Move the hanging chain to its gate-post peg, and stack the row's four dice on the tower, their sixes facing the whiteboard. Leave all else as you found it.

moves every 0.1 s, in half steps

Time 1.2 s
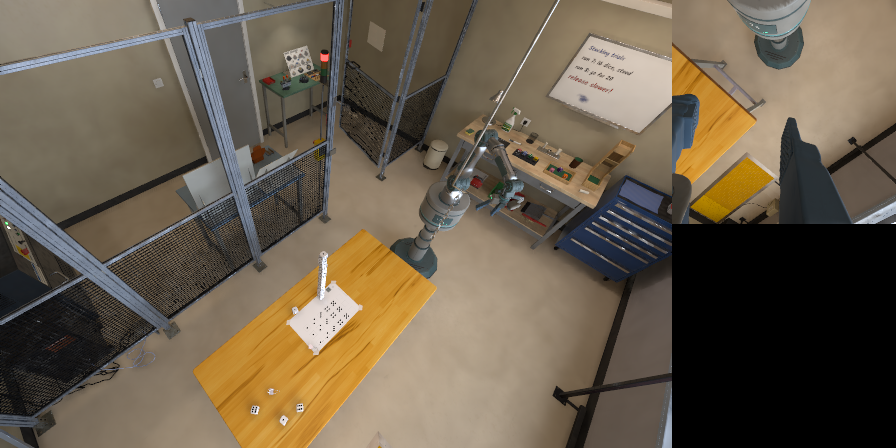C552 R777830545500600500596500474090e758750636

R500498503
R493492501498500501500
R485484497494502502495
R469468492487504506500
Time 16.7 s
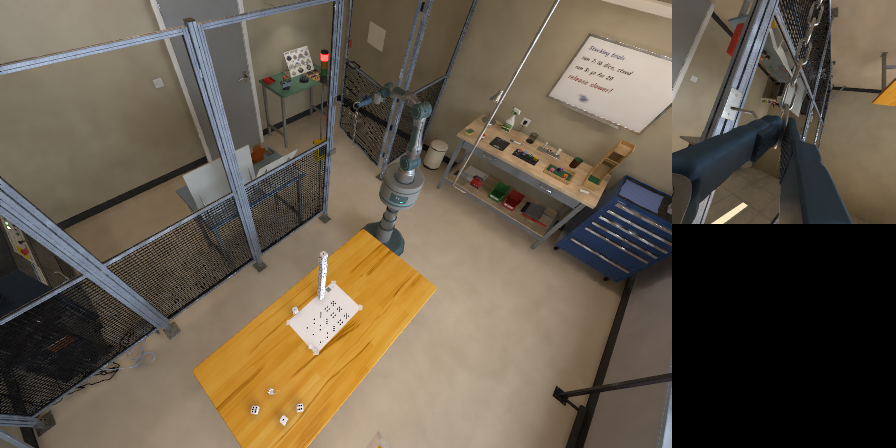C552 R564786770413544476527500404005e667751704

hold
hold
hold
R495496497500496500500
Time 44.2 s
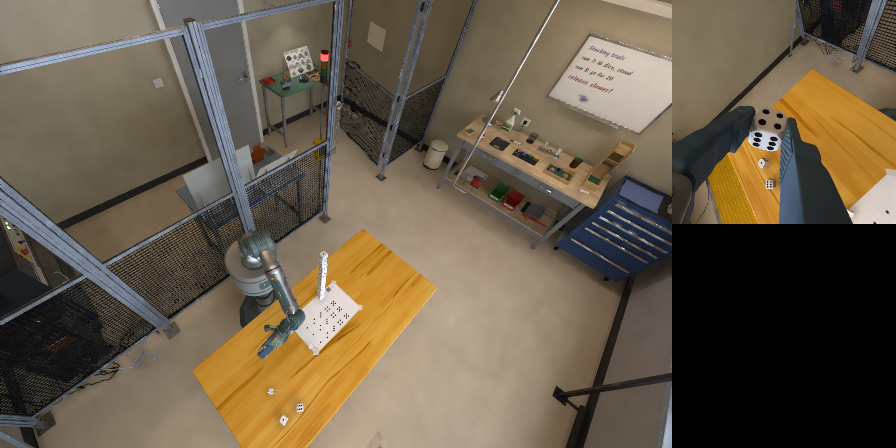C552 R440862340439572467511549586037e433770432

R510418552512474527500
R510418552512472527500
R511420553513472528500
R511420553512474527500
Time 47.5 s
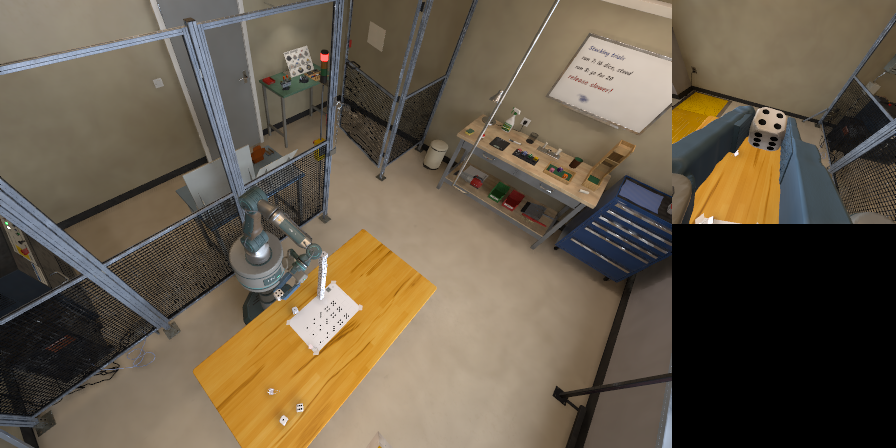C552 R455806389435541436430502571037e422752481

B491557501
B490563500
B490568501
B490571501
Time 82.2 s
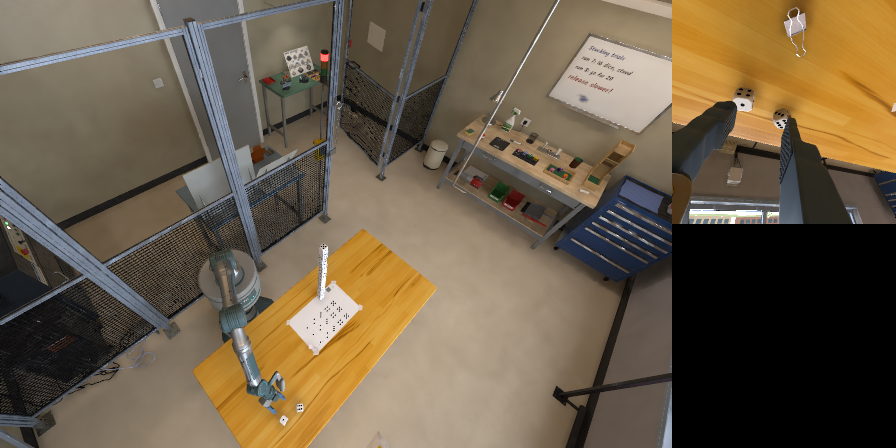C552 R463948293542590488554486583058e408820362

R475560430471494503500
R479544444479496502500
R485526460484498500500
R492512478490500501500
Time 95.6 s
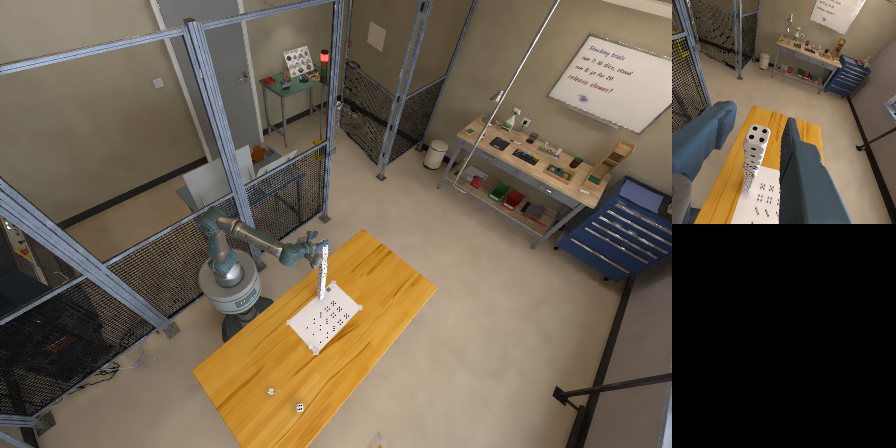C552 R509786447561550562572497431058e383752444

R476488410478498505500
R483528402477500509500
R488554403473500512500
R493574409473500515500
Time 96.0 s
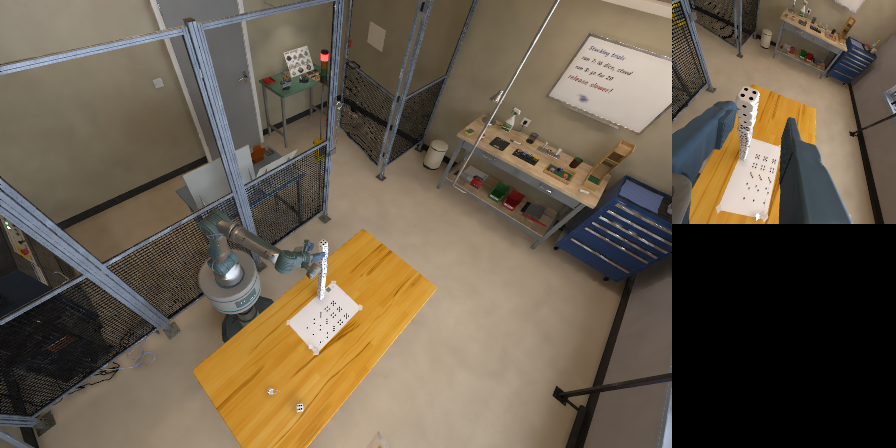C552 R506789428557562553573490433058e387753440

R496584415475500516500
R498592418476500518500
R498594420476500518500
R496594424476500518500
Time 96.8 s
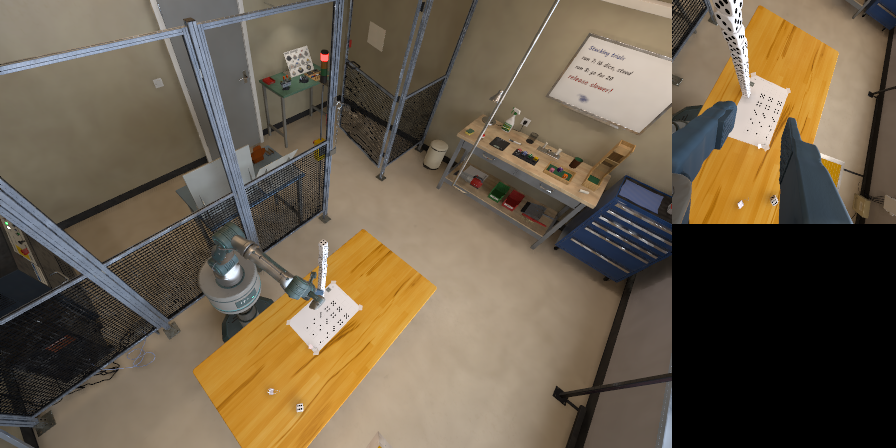C552 R506827395538588529577488438058e402759428

R489596431477496517500
R487596432477494517500
R486596431476494518500
R484596432476492518500
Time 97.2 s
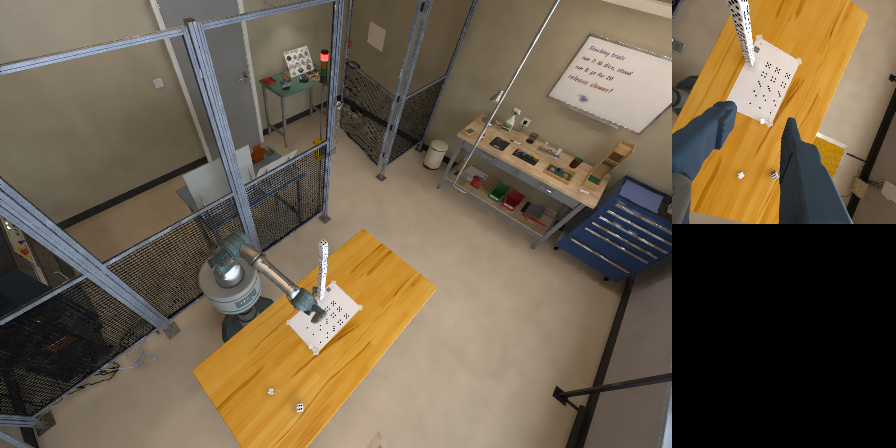C552 R504844383528594518581488442058e410764422

R483596430477492517500
R483596430477492517500
R480594430477490517500
R481594432477488517500
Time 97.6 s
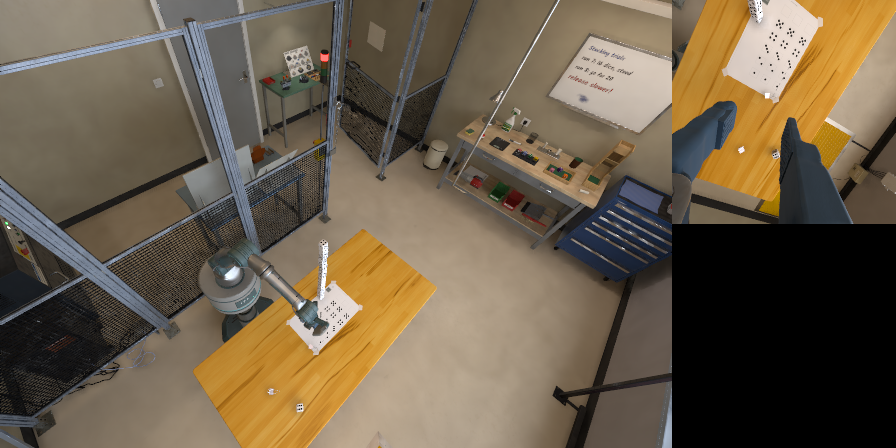C552 R501867366514599503586490450058e419771415

R481594432477486517500
R481594432477486517500
R481592432476484515500
R481592432478484514500
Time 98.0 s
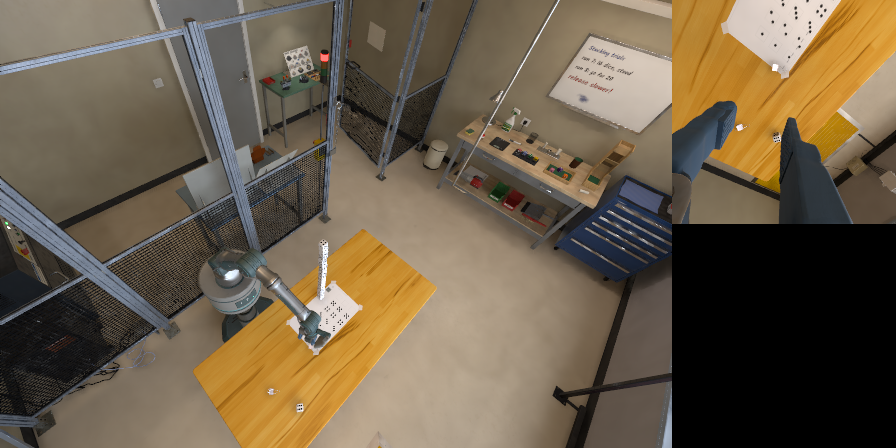C552 R498886352503599489592493461058e427780408

R483592430479482512500
R483594428478480511500
R485594429478480511500
R484592432479480510500
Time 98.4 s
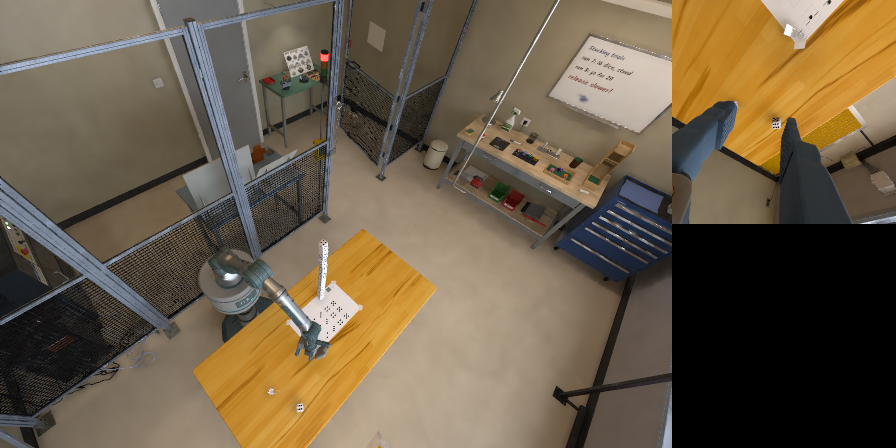C552 R495906337496597475597497474058e434792401

R487592432481480508500
R489592431480478507500
R489594431481478506500
R489592431483478504500
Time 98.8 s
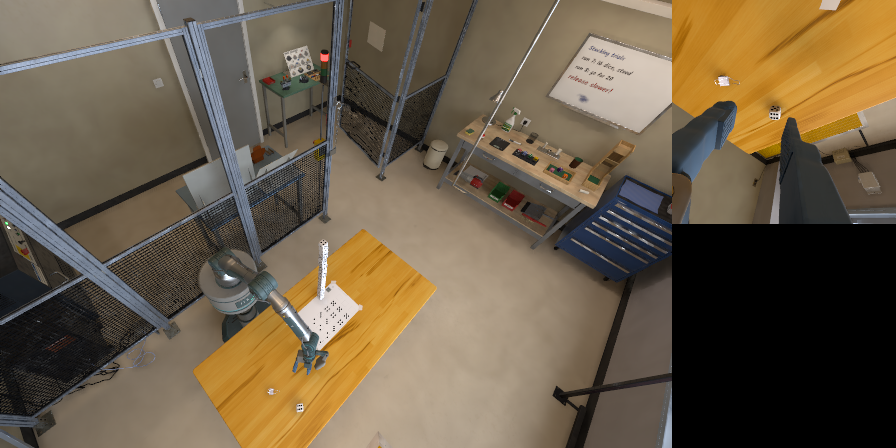C552 R493925323495593462599501489058e439806393

R489592431483478501500
R487592429483478501500
R489590431483478499500
R488580434486480496500
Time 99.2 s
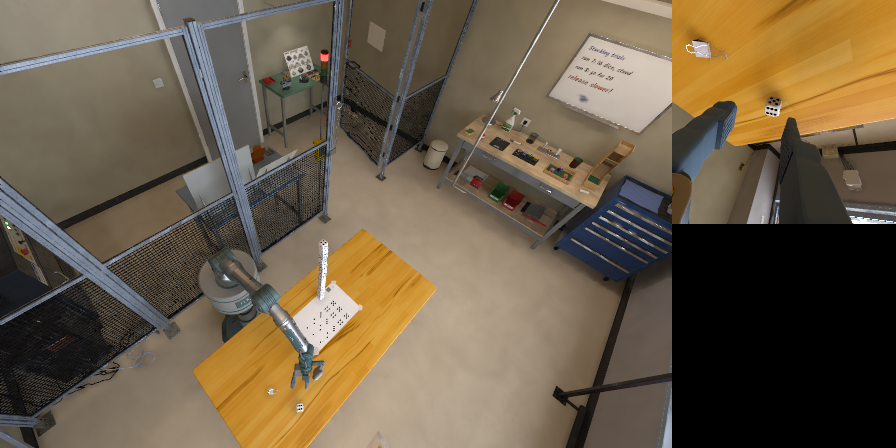C552 R491944308500588452600502504058e440822385

R488570442489484496500
R489550457492488496500
R494532474495492497500
R497512487
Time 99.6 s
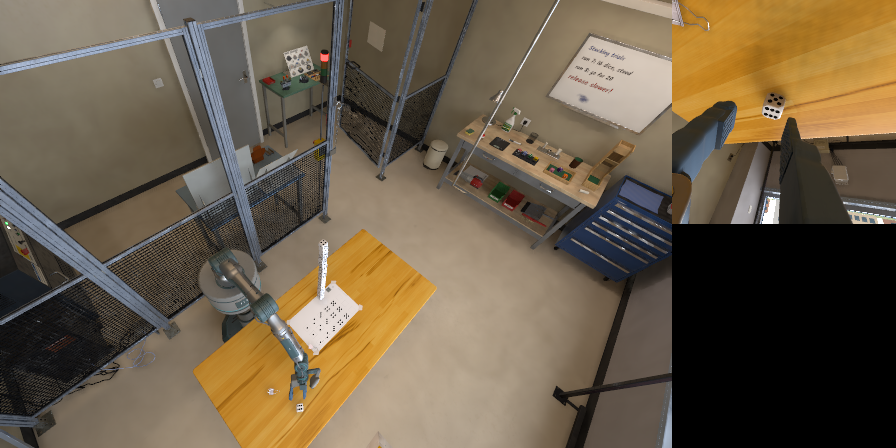C552 R490956298506585448599501513058e439833379

hold
hold
R498496501497500500500
hold
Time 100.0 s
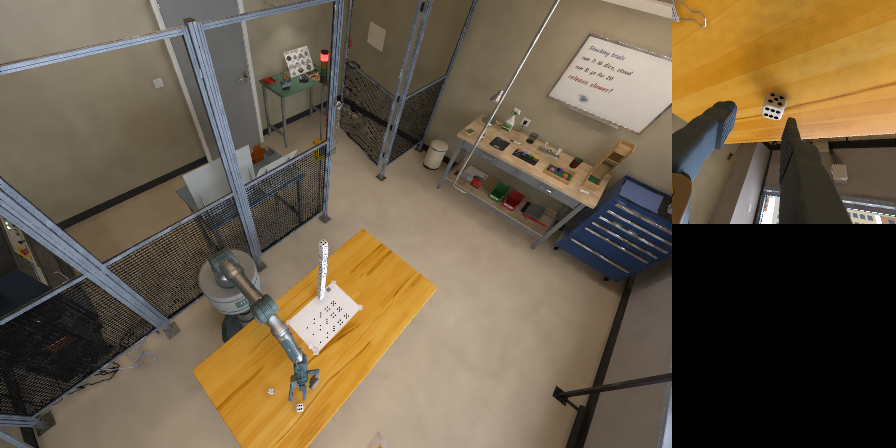C552 R490957297507585447599501513058e438834379

hold
hold
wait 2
R500496506
hold
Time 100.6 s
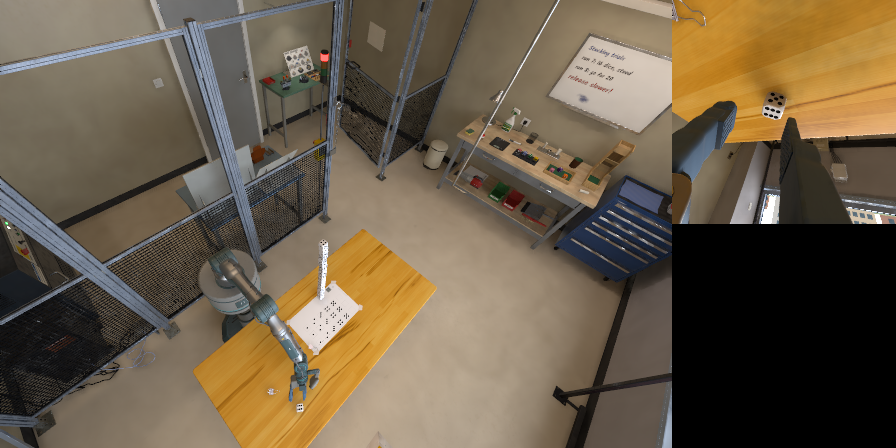C552 R490957297507584447599501513058e438834379

hold
hold
R499508498
R500518494502502499500
R500534487
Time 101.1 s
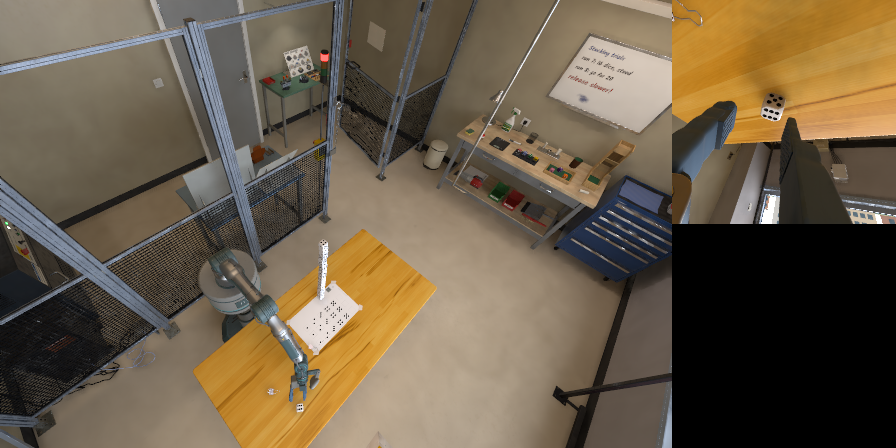C552 R490959297506585447599500513058e439836379

R502544480
R501554476499502498500
R502552475
R501542476
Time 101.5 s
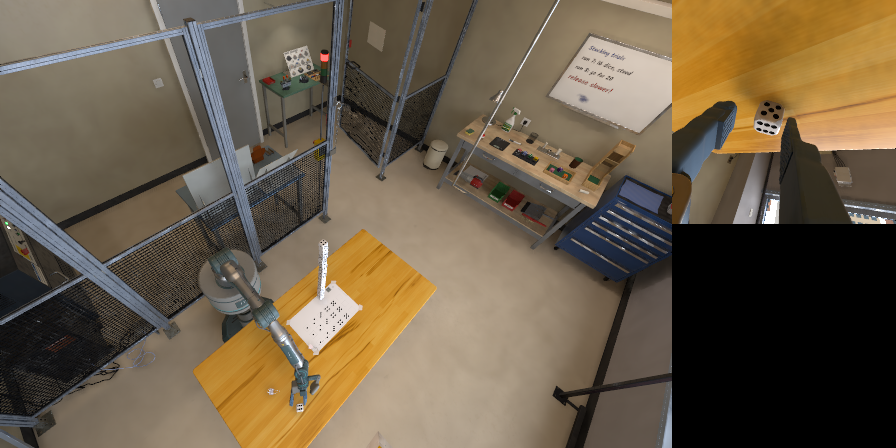C552 R491969292506585448599500511058e438850377

R500530482
R498520488
R498512494
hold
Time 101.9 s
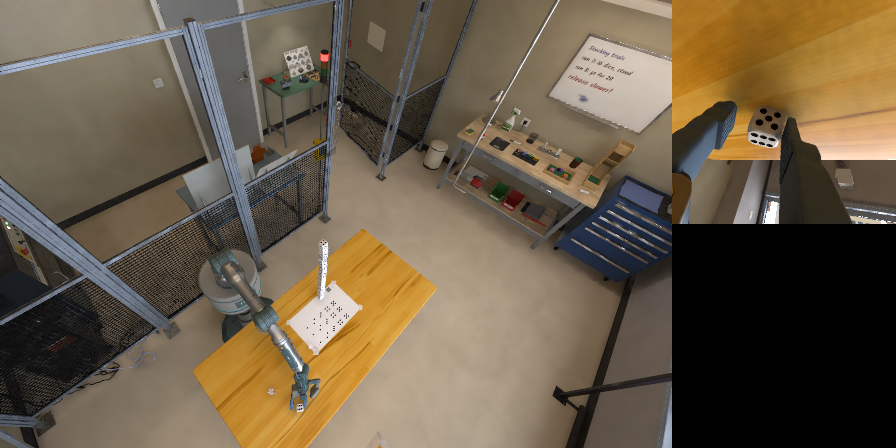C552 R491975288506585447599500511058e437858376

hold
hold
R498496504500500500475
hold
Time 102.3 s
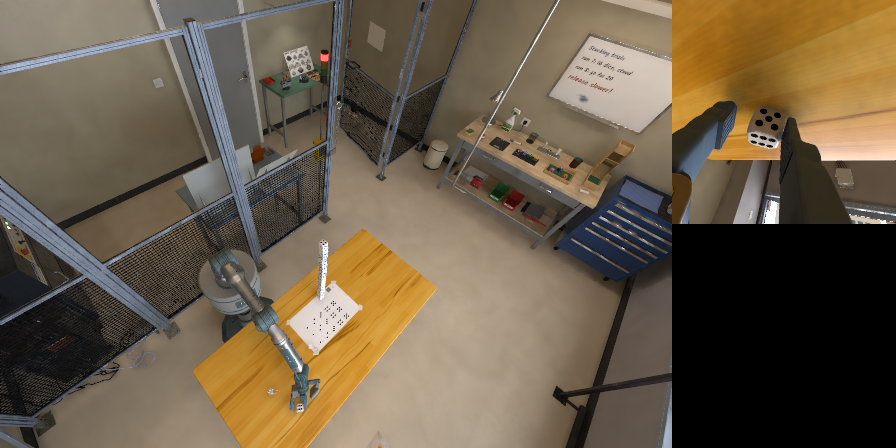C552 R491975288506585447599500512058e437858376

hold
hold
hold
hold
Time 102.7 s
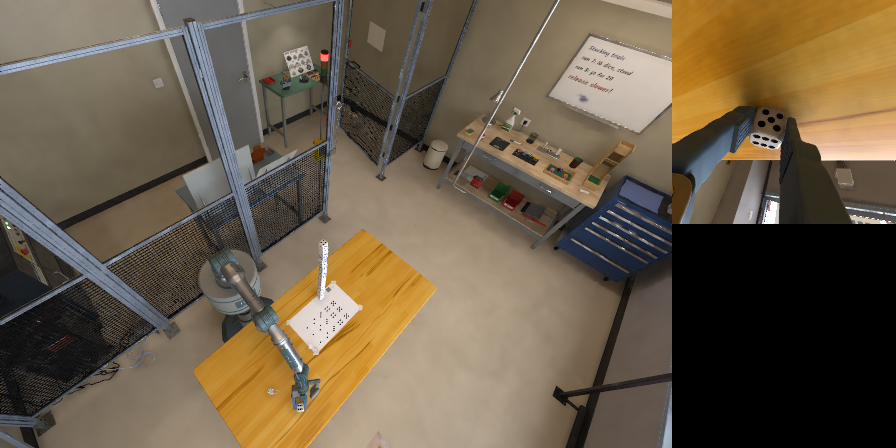C552 R491975288506585447599500512037e437858376

hold
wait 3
R497490503
R497478503
R498458504
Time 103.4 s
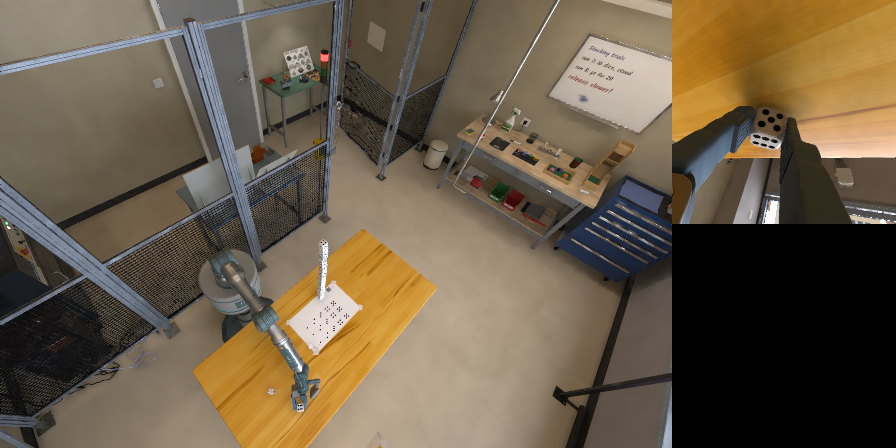C552 R491972288506585447599500512037e437857376

R498440507
R496418511501500502500
R490404516502498506500
R481394521502494512500
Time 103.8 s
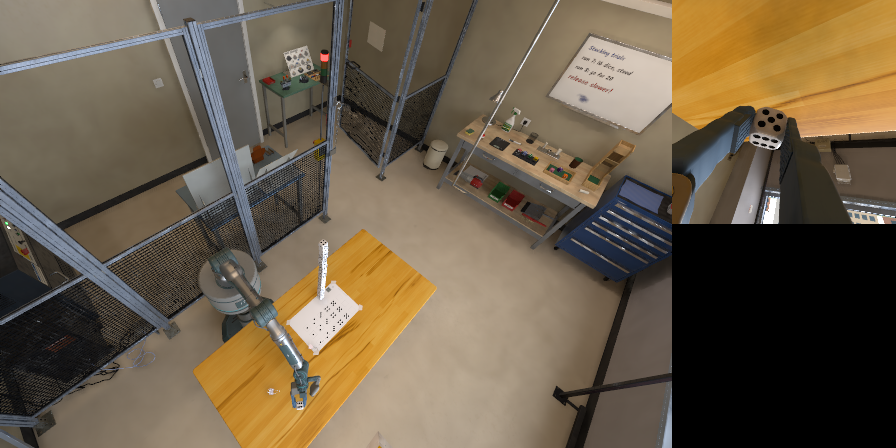C552 R490956290506585448599501513037e437841376

R471392525504488517500
R461394528506484526500
R454398529507480530500
R451402531507478533500
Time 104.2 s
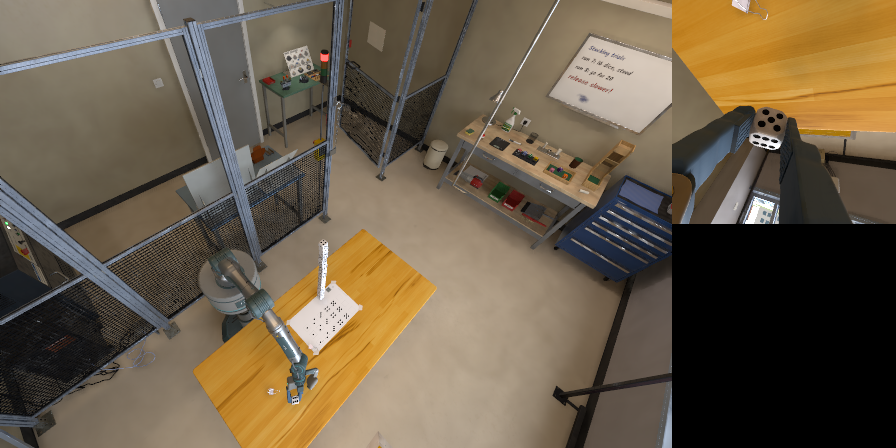C552 R483936295497587451595517526037e435820380

R448400531510476533500
R446400532510476533500
R448400531509476532500
R448402531509476532500
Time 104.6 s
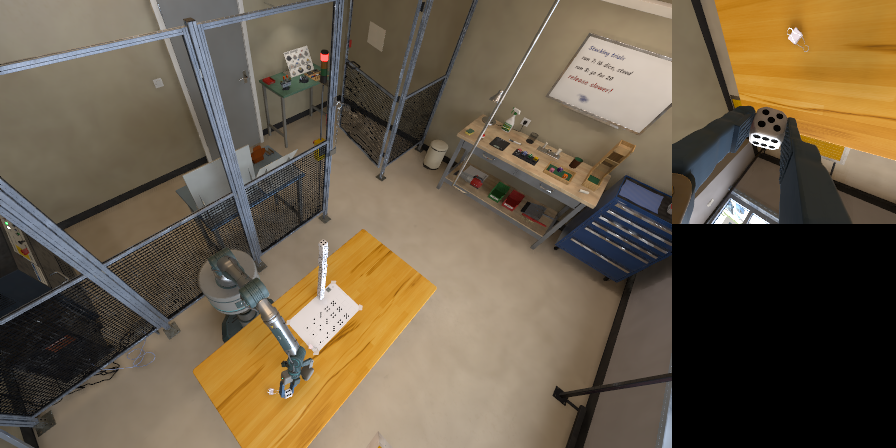C552 R472916302486588454583535543037e430803385

R448400531510476531500
R445400531512474532500
R445400531510474531500
R445402531512474529500
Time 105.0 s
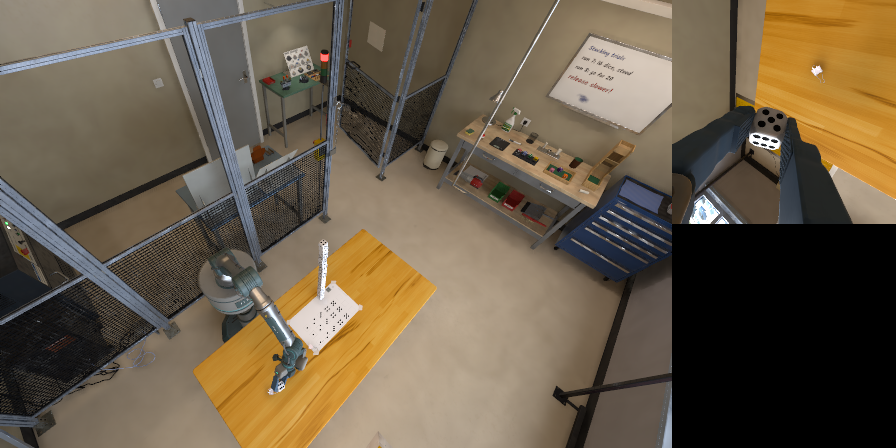C552 R462896307477587456565547559037e423789392

R445402531512474529500
R445400531512474529500
R445400531510474531500
R446400530510472531500
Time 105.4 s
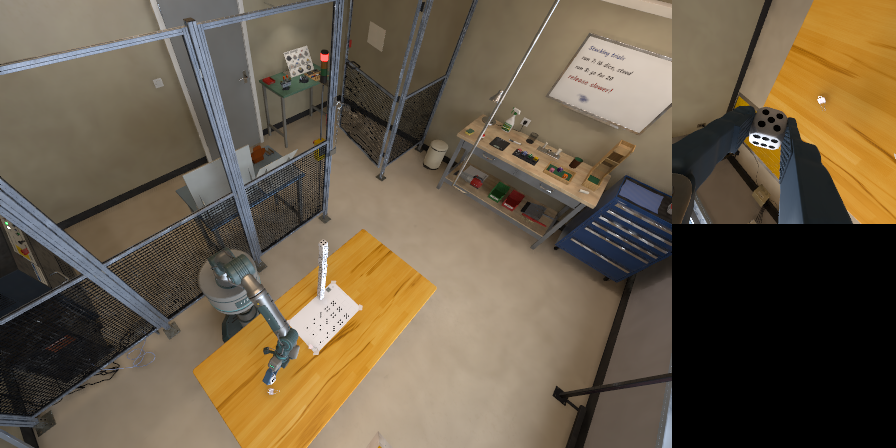C552 R451877313468585457543553573037e415777400

R446402530512472529500
R445400531512474529500
R444400529512474529500
R444400529512472529500
